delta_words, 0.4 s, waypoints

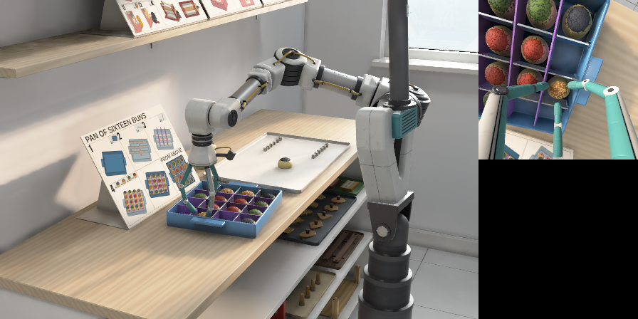R -107 769 1782, 0 100 0, -57 0 -82, 43, tips 0 -28 199, 25 13 199, -25 13 199. Base. Camera 821, 0 33 95, 100 0 0

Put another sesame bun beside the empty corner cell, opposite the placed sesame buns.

R right 1 away 1 open 6t500495501i501501500m498501500 B500500500
